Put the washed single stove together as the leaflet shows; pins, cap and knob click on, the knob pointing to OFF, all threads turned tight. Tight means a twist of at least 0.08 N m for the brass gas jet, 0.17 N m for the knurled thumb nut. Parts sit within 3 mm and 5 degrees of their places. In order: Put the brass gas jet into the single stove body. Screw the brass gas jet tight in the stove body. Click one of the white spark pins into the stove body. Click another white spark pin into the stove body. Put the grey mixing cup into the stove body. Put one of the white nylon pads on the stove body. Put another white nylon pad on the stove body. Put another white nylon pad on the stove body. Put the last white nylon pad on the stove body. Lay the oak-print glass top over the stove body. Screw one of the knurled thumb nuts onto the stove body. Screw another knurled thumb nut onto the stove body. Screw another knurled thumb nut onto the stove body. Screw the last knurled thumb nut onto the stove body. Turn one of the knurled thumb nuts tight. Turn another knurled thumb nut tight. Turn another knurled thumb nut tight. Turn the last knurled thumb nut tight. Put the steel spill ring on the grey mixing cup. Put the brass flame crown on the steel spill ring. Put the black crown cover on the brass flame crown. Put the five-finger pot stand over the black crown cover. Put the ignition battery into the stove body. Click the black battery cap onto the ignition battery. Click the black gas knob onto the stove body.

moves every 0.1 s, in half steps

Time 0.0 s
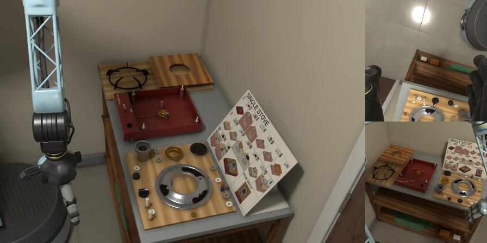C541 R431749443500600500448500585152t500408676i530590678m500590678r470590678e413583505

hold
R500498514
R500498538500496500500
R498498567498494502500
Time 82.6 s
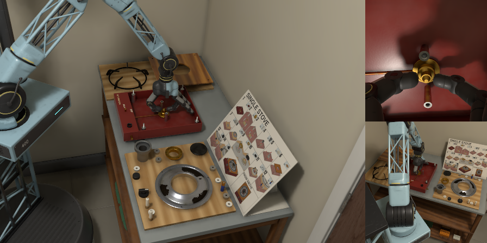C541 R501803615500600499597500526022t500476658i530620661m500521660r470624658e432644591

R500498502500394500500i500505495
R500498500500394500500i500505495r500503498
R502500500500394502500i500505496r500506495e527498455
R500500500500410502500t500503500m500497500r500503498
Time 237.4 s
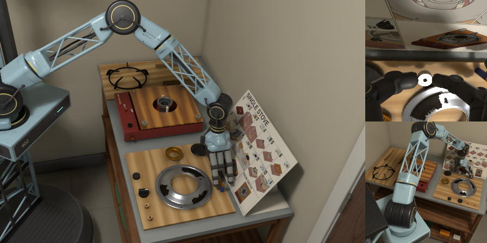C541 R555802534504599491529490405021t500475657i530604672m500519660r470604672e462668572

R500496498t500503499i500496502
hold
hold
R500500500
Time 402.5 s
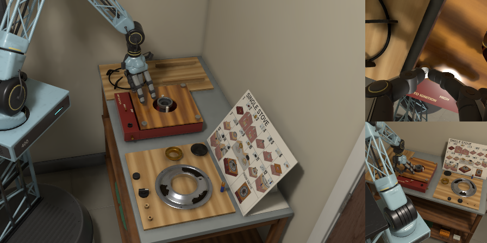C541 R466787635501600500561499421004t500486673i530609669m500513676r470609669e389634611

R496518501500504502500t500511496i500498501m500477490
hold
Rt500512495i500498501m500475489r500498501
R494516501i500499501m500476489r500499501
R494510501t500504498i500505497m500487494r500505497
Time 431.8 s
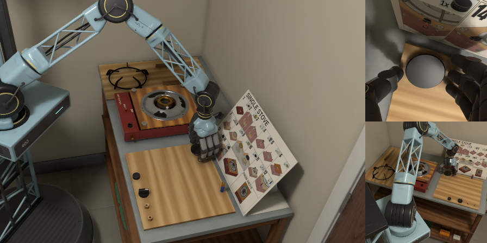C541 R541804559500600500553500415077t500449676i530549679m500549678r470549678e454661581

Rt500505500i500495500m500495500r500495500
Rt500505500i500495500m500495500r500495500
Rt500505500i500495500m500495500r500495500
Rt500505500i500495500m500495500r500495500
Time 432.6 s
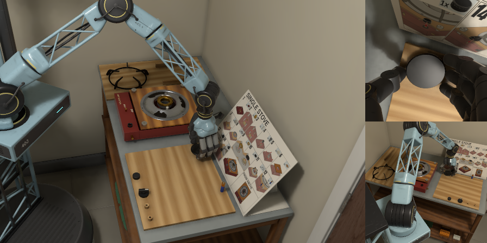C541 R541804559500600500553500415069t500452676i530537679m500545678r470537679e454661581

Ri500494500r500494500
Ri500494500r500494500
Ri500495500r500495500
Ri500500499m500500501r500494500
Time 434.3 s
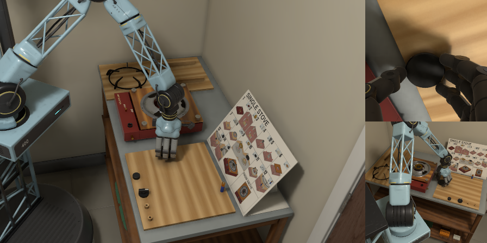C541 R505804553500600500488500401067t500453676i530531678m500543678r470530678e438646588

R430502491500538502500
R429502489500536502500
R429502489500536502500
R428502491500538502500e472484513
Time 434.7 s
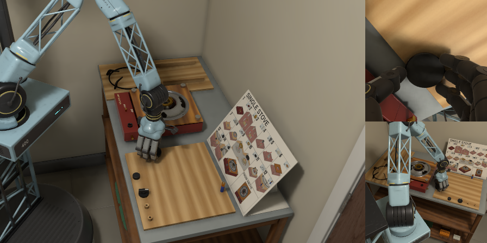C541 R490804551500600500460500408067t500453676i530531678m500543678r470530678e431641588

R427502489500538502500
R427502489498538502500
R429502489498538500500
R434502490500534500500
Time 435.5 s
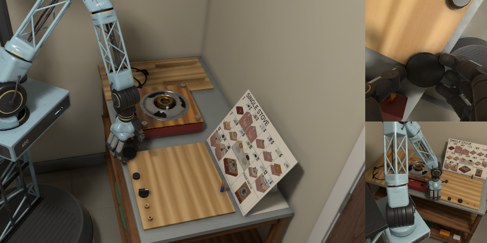C541 R466804547500600500425500434067t500453676i530531678m500543678r470530678e423635588

hold
hold
R504502499
R504506499498500502500
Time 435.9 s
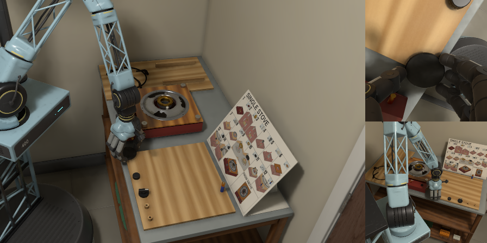C541 R466804547500600500425500434067t500453676i530531678m500543678r470530678e423635588

R504510499t500501500
R502514502498498502500
R502516500499498504500
Rm500501500
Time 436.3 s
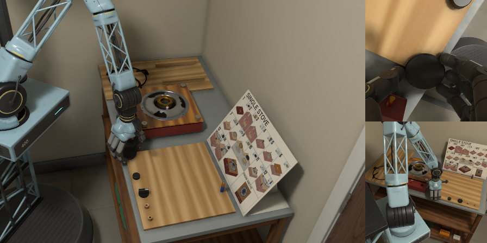C541 R466805547498600498425497434070t500450676i530532678m500544678r470531678e424637590

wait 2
Rm500499500r500499500
Rt500506500
Rt500509500i500496499m500497500r500498500
Rt500512499i500494499m500495500r500496499
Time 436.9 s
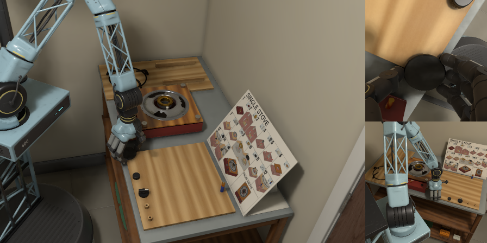C541 R466806547498600498425497434071t500451676i530533678m500544678r470531678e425638591

R502492502t500512499r500495499
R502480500i500493499
R502466500e471486511
R502462500e465482512
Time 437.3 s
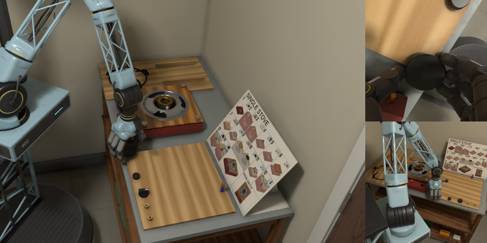C541 R466802547498600498425497434070t500451676i530533679m500544678r470531678e421636592

R502474502e478488503
R502490500e492496501
Re498500502
hold
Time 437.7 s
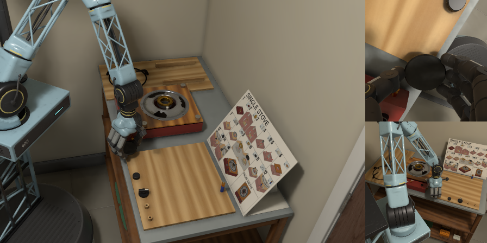C541 R466799548497600498425497434070t500451676i530533679m500544678r470531678e418634592

R500496500
R500478500
R500454502
R506432511
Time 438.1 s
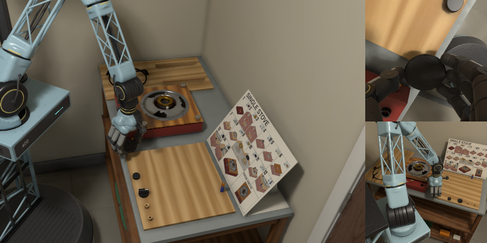C541 R466794548498600498425497434070t500451676i530533679m500544678r470531678e414631592

R514420524498498500500
R526428551498496500500
R538446573500494500500
R546472586500494502500
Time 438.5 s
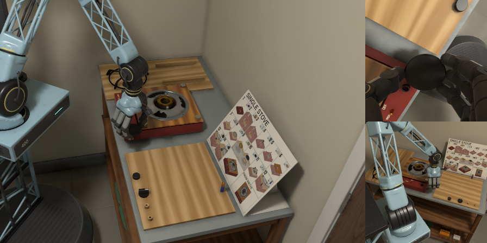C541 R472779558498600498427497432070t500452676i530533679m500544678r470531678e400627595

R549490592500492502500e494530550
R549498595500492500500
R549500595500492500500
R551500593502492500500
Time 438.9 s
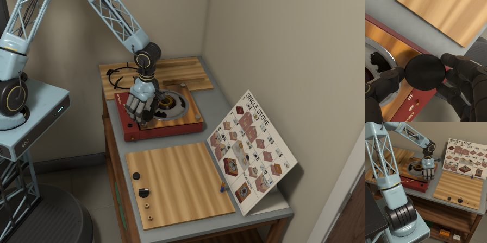C541 R482777578497600497431495428070t500452676i530533679m500544678r470531678e400634606

R551500593502494500500
R549498594502494500500
R547500594502492500500e512540539
R548502590502492500500
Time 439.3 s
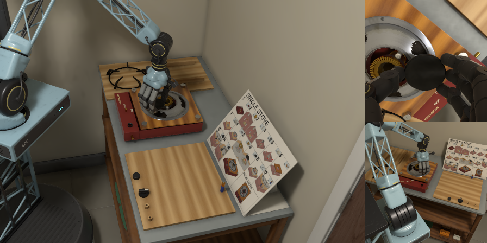C541 R493778599496600497435495424070t500452676i530533679m500544678r470531678e402642614

R546504584502494500500
R535506565502496500500
R523508543502496500500
R514506522
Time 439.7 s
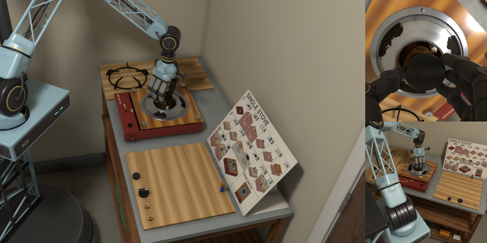C541 R501779614496600497438495422070t500452676i530533679m500544678r470531678e405649620

hold
hold
hold
hold
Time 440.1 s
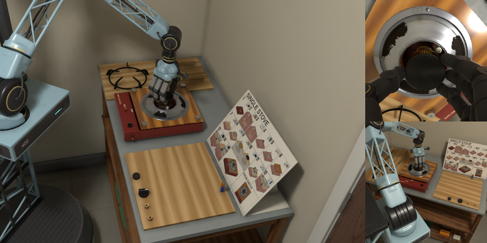C541 R502780615496600497438495421070t500452676i530533679m500544678r470531678e406650620

R500510498502500500500
R501520496504500499500
R502522498
R500516498
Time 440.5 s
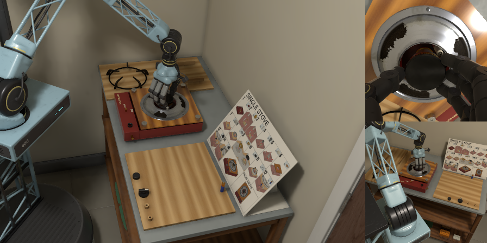C541 R502783615496600499438497421070t500452676i530533679m500544678r470531678e408651619

R498508500
R500502498i500492498
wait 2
R500500500t500508499i500494498m500496499r500496499
Rt500503500i500498500m500499500r500499500
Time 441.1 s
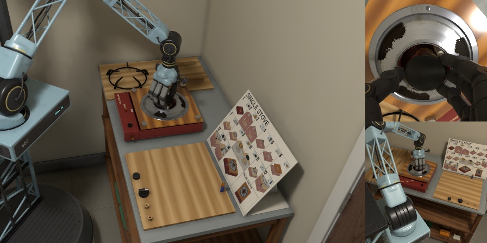C541 R502785615496600499438497421070t500451676i530533678m500544678r470531678e408651620

Rt500499500i500501500m500501500r500501500
hold
Rt500499500i500501500m500501500r500501500
Rt500499500i500501500m500501500r500501500
Rt500497500i500503500m500503500r500503500
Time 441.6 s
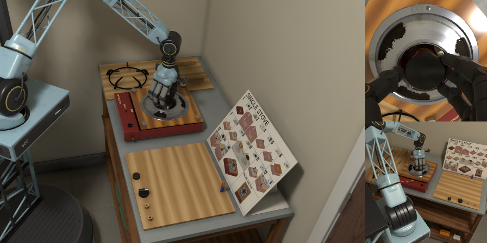C541 R502785615496600499438497421073t500449676i530535679m500546678r470533678e408651620

Rt500494500i500508500m500506500r500509500
Rt500495500i500510500m500504500r500512500
Rt500498500i500511500m500502500r500512500
R500494500t500501500m500499500
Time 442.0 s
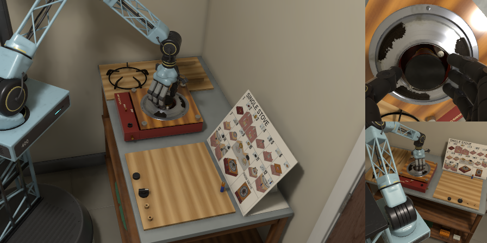C541 R502785615496600499438497421082t500445676i530546679m500550678r470545678e408651620

R500470500t500502500m500498500
R496450503500494500500i500497500r500497500e479480493
R477454520500464500500t500504500i500493500m500495500r500493500
R458474541498432500500t500507500i500489500m500493500r500490500
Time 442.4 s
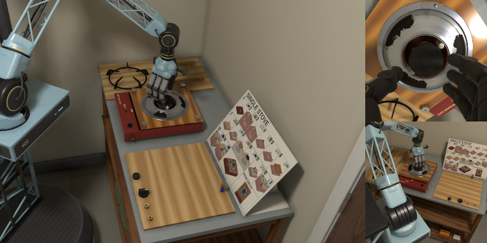C541 R499776618497600498454497411076t500448676i530543679m500547678r470543678e404647618

R447486551496414501500t500510500i500488500m500490500r500489500
R442496554496406501500t500512500i500488500m500489500r500488500
R442500556498404500500t500512500i500488500m500488500r500488500e465470483
R442498554498406500500t500512500i500489500m500488500r500488500e467472483
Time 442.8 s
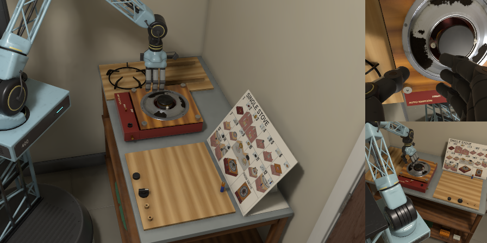C541 R486775629499600495523495403050t500460676i530529679m500534678r470529678e396639614

R440498554498406500500t500512500i500493500m500488500r500494500e471470480
R442500554498406500500t500512500i500493500m500489500r500494500e474470478
R444500553500406498500t500512500m500494500r500496500e478472475
R442500554500406498500t500506500m500496500e480474475
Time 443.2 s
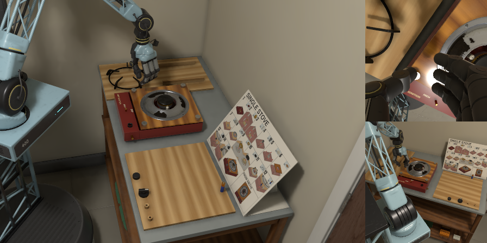C541 R474775641505600495582493443026t500473676i530521679m500522678r470522678e390633609

R442498554500406500500i500499500m500499500r500499500e486476474
R442498554500406500500t500503499i500498499m500497499r500497499
R443500551500406498500t500503500i500500499m500499500r500499500
R441498552502406498500
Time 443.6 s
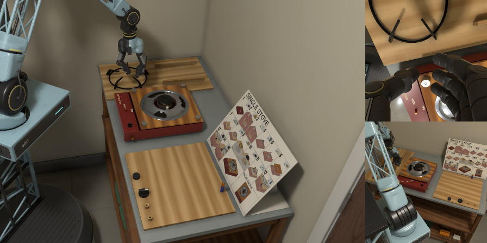C541 R461775653509600499599492511021t500476676i530520678m500521678r470520678e387628603

R441500552502406500500
R445500551502406500500
R446502553502406500500
R444508553502406500500e515498490
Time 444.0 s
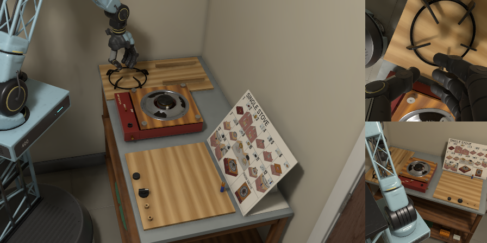C541 R448776665508600506567491574020t500477676i530520678m500521678r470520678e390625598

R445524551502408500500
R449540547502414500500
R468550531502442500500
R484550515502472500500
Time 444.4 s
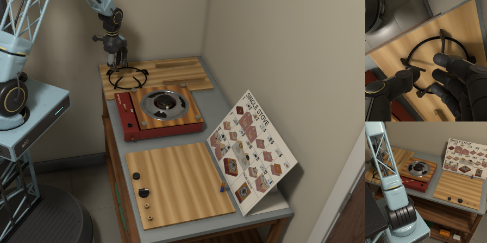C541 R439785673504599509520490597020t500477676i530520678m500521678r470520678e395629601

R493532505502490502500
hold
hold
R500498500500500500500
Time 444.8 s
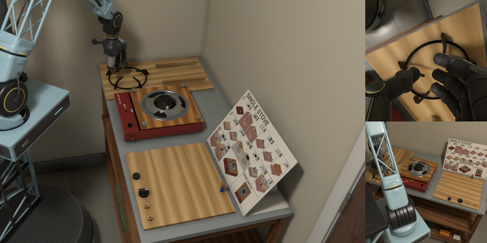C541 R439787674503599510518489598020t500477676i530520678m500521678r470520678e398630602

R498500502
R494500513
R488500526
R484500539
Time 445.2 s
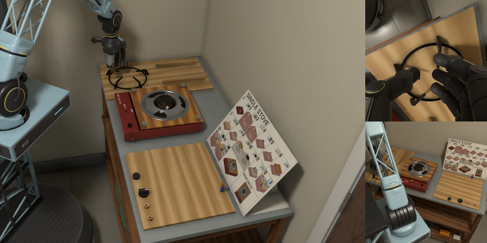C541 R437787678503599510517490598020t500477676i530520678m500521678r470520678e397631604

R483500545
R482500541500502500500
R485500535
R493498517500500500500
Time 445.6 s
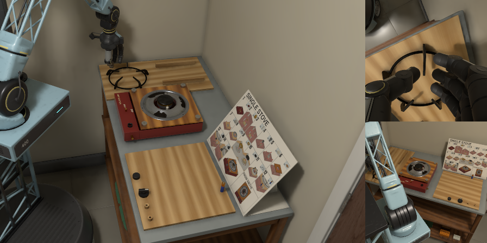C541 R434787686503599510518490598020t500477676i530520678m500521678r470520678e395634609

hold
hold
R500500500
hold
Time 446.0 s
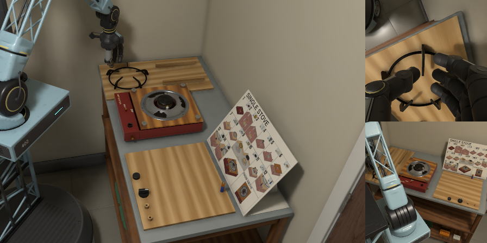C541 R434787687503599510518490598020t500477676i530520678m500521678r470520678e395634609

R500510500
R500526498
R500540498
R500544500
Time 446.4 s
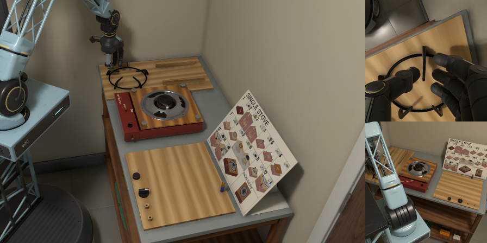C541 R434794686503599510518490598020t500477676i530520678m500521678r470520678e396637611

R500540500
R500532500
R500522500
hold
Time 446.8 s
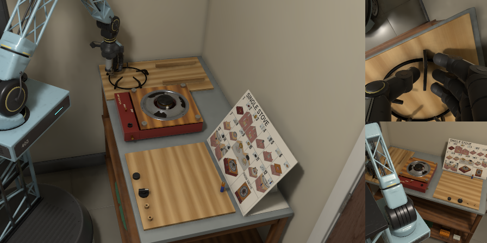C541 R434800686503599510518490598020t500477676i530520678m500521678r470520678e398641615

hold
Rt500503500i500499500m500498500r500498500
Rt500506500i500496500m500494500r500495500
Rr500495500
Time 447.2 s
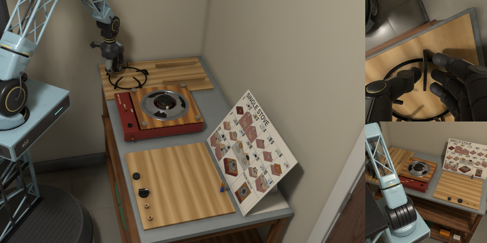C541 R434800686503599510518490598014t500481676i530518678m500518678r470518678e398641615

Rt500506500i500496500m500494500r500494500
Rt500506500i500495500m500494500r500494500
Rt500506500m500494500r500494500
Rt500500499i500495500m500494499r500494499
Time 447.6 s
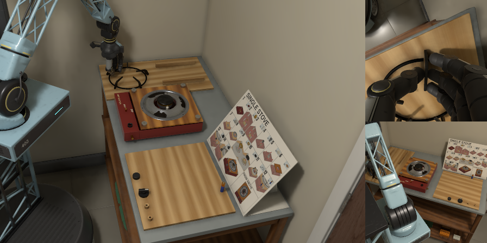C541 R434800686503599510518490598003t500486677i530513678m500512679r470512679e398641615

Ri500495500m500499499r500499499
R500500498t500499499i500495500
Ri500495500
Rt500514494i500495497m500492497r500492497
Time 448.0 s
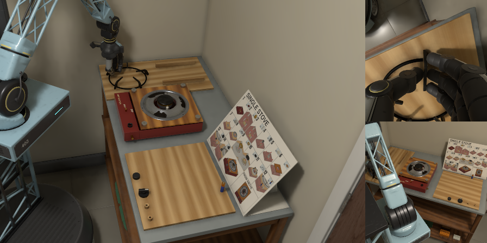C541 R434800686503599510518490598004t500484676i530509678m500511678r470511678e398641615

Rt500526487i500489494m500485494r500485494
R500496500t500526486i500489494
R500480500t500526486i500488494m500486494r500486494
R500462500t500529484i500486493m500484493r500484493
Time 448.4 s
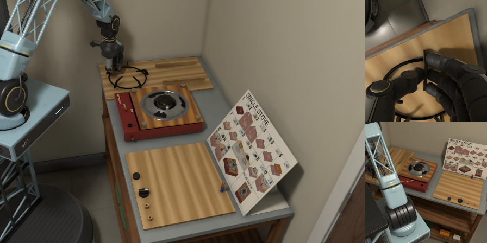C541 R434798686503599510518490598000t500486675i530508677m500509677r470509678e398640614

R500446498t500530483i500485493m500483492r500483492e479472481
R500444500t500533480i500485493m500481491r500481491e477472479
R498460500r500480490
R502484498
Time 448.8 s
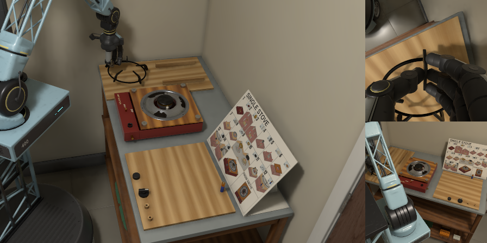C541 R434789686503599510518490598000t500487675i530508676m500509677r470509678e395635610

hold
hold
R500472498
R503444493499500496500
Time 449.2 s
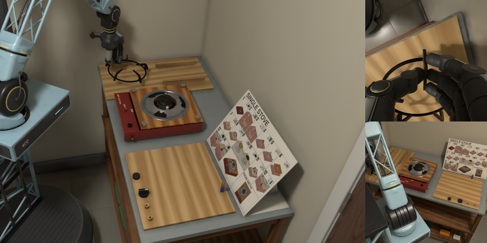C541 R434785686503599510518490598000t500487675i530508676m500509677r470509678e395634608

R513426478
R524426462
R542442445499502496500
R550462431499502494500
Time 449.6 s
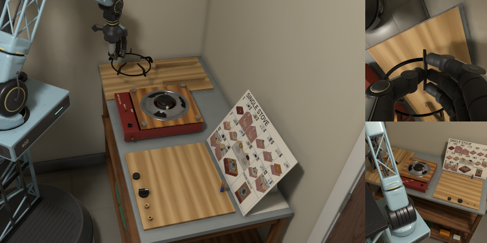C541 R441772677505599510519489598000t500487675i530508676m500509677r470509678e393626598

R553482423
R554492421499500496500
R557496422499500494500
R555498423
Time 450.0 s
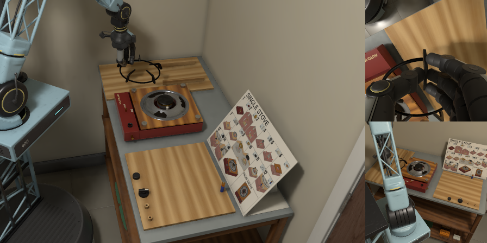C541 R453771660507599510518489598000t500487675i530508676m500509677r470509678e397622588

R554498421497500494500e511488470
R556496420499500494500e509490470
R554496421499500494500t500533481i500486494m500481491r500480490e511490470
R554496421499500494500e513492470
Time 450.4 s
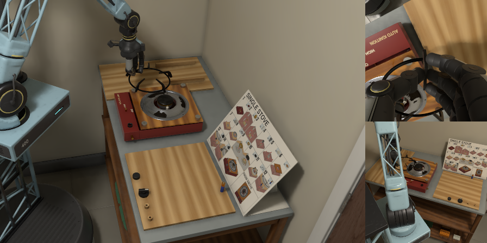C541 R465771643509599510518488598000t500487675i530508676m500509677r470509678e400619580

R555496423e515494469
R555498423499500494500e515496469
R554502421e518498471
R551508425499502494500
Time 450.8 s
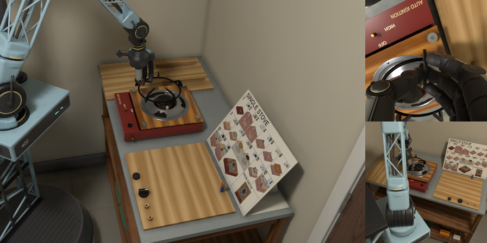C541 R477771626511599510518488598000t500487675i530508676m500509677r470509678e405618573

R541518441
R528526459499500496500
R515518479
R503504493
